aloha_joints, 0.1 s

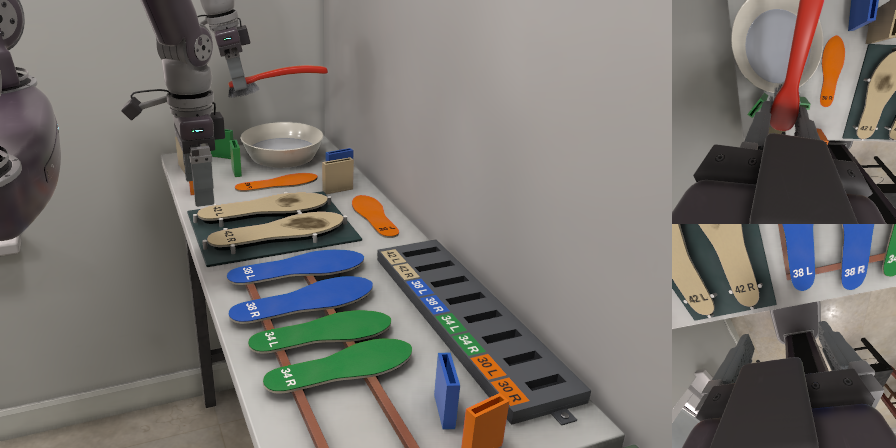R joints -40 32 23 102 0 24 40, 346 54 166, 0 0 -100, 0 -100 0, 94. L joints 39 55 9 62 11 46 -54, 513 521 202, 19 -2 -98, -14 -99 -1, 36. Torso joints 803. Base. Camera 229 -943 598, 30 84 -46, 94 -33 0
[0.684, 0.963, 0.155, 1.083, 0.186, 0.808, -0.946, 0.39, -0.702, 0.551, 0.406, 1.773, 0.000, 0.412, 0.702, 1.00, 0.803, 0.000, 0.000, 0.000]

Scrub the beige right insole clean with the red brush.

[0.661, 1.003, 0.161, 1.060, 0.179, 0.740, -0.759, 0.29, -0.702, 0.551, 0.407, 1.773, 0.000, 0.411, 0.702, 1.00, 0.803, 0.000, 0.000, 0.000]
